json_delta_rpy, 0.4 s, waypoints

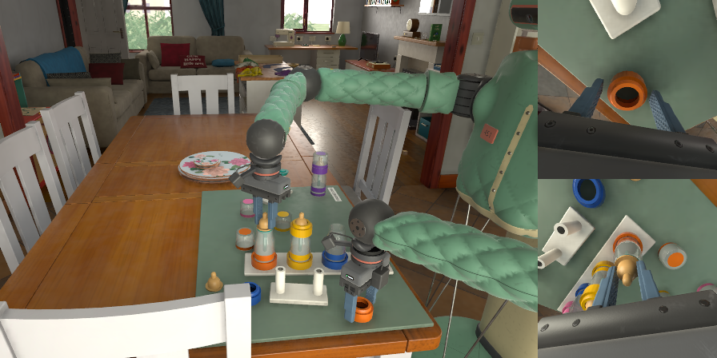R 809 62 919, 0 0 -100, 69 -72 0, 28. L 638 267 810, 0 0 -100, -83 -55 0, 69. Base. Camera 958 870 1393, -17 -90 -40, -98 19 1

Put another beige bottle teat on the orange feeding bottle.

{"right": {"position": {"x": -0.4, "y": -0.4, "z": -0.7}, "rotation": {"roll": 0.0, "pitch": -0.1, "yaw": 0.0}, "grip": 0.42}, "left": {"position": {"x": 0.2, "y": -0.2, "z": -1.9}, "grip": 0.40}}
